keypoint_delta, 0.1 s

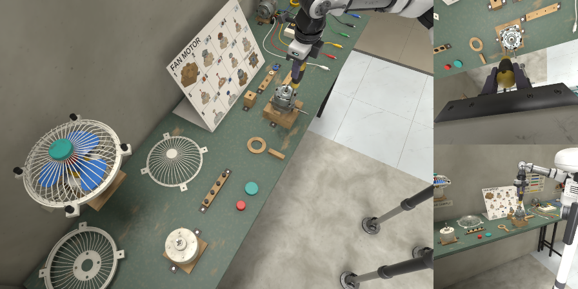R 201 638 612, 0 100 0, 59 0 81, 31. Base. Camera 913, -5 87 50, 100 6 0

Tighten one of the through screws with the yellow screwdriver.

R501501500526500502471500503 B500500500
